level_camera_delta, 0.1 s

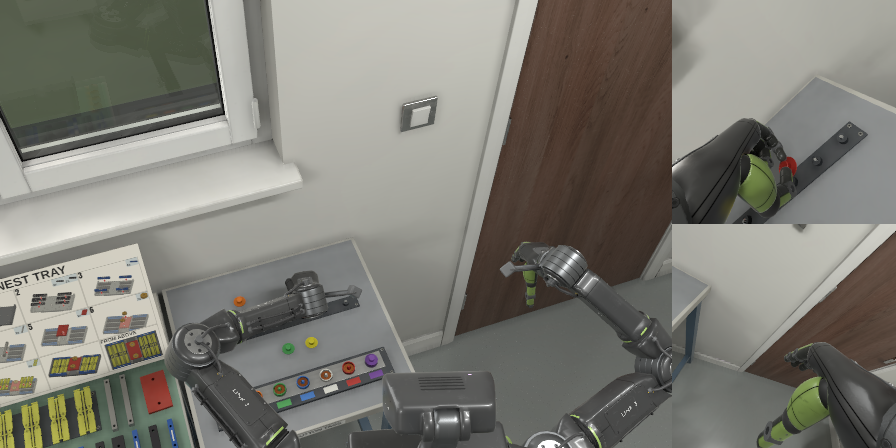R 415 1367 931, 0 100 0, -8 0 100, 96, tips 15 -12 123, 21 106 124, 4 106 125, -13 107 122, -28 104 102. L -56 1548 988, -1 100 6, 18 6 -98, 2, tips 18 -33 107, 19 -57 108, 7 -44 68, -10 -41 61, -21 -40 55. Base. Camera 2406, 0 78 62, 100 0 0

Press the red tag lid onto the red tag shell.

R500500500 L527500452499495500498t500497498i500504498m500500501r500500499l500500501 B500500500
